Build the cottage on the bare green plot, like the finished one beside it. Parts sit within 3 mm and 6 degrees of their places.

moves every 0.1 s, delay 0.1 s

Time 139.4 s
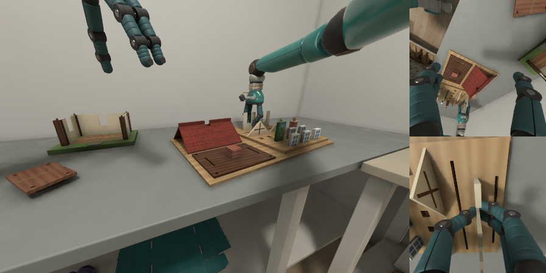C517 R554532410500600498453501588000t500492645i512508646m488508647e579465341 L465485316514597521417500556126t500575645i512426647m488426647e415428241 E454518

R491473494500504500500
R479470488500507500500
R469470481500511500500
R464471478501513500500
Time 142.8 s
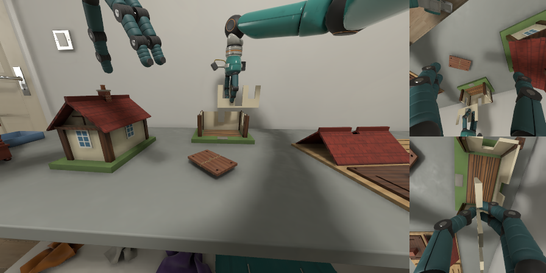C517 R524504392500600500489500599000t500492645i512508646m488508647e578456340 L465485316514597521417500556126t500575645i512426647m488426647e415428241 E454518

hold
hold
R491499494501503500500
R481499488502506500500
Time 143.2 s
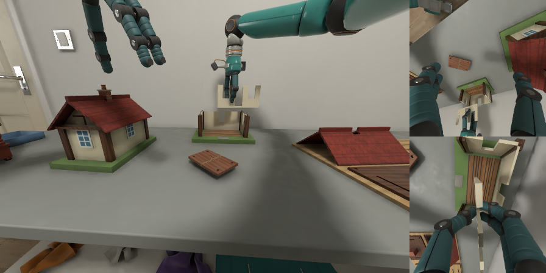C517 R524504392500600500489500599000t500492645i512508646m488508647e578456340 L465485316514597521417500556126t500575645i512426647m488426647e415428241 E454518

R470499481503508499500
R463501477504510499500
R470507481503509500500
R483512489501505500500
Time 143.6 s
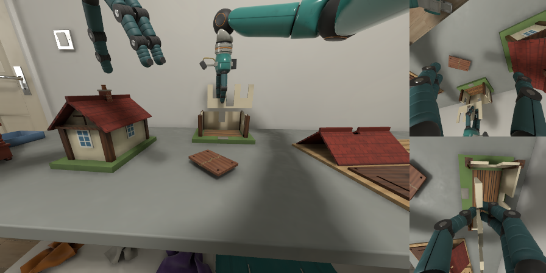C517 R511505383501600505502495600000t500492645i512508646m488508647e573460343 L465485316514597521417500556126t500575645i512426647m488426647e416428241 E454518

R493509496500502500500
hold
R500500500
hold
